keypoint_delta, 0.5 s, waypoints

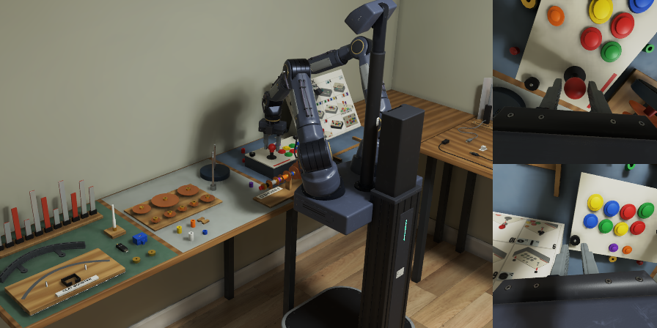R 252 1200 2952, 0 100 0, -53 0 -85, 19. L 117 1262 2766, 0 100 -1, 92 0 -38, 42. Base. Camera 1372, 0 44 90, 100 0 0

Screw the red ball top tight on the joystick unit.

R500500500 L499499499491501531513501472
